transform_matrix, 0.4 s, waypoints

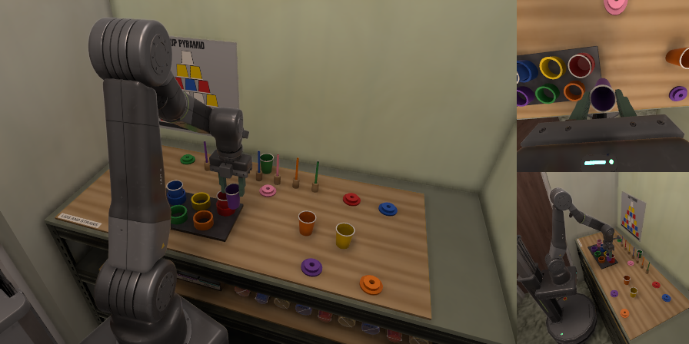R 468 93 157, 1 0 -100, 29 -96 1, 46. Base. Camera -145 -439 826, 65 47 -60, 58 -82 -1
matrix: 0.957 0.289 0.006 0.468 0.289 -0.957 -0.004 0.093 0.005 0.006 -1.000 0.157; gripper: 0.046
base: 0.000 0.000 0.000

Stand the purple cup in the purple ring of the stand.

matrix: 0.957 0.289 0.003 0.405 0.289 -0.957 0.003 0.229 0.004 -0.002 -1.000 0.156; gripper: 0.044
